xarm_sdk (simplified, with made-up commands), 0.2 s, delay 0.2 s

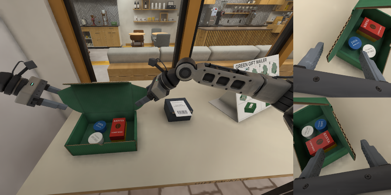R 490 -125 173, 42 59 -69, 83 -55 3, 75. L 566 183 174, 10 -72 -69, -99 -10 -3, 75. Base. Head -18 37. Camera 123 -27 454, 76 -25 -60, -31 -95 0
right.set_servo_cartesian([490.0, -125.0, 173.2, 177.2, -46.4, 58.6])
right.set_gripper_position(582)
left.set_servo_cartesian([565.6, 183.5, 174.5, -177.3, -46.3, -86.0])
left.set_gripper_position(581)
base.move(0.0, 0.0, 0.0)
head.move(-18.0, 36.8)

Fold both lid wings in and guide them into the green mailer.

right.set_servo_cartesian([491.9, -122.1, 169.9, 177.1, -46.5, 58.6])
right.set_gripper_position(272)
left.set_servo_cartesian([566.0, 179.9, 170.3, -177.3, -46.3, -85.5])
left.set_gripper_position(272)
base.move(-0.1, 0.0, 0.0)
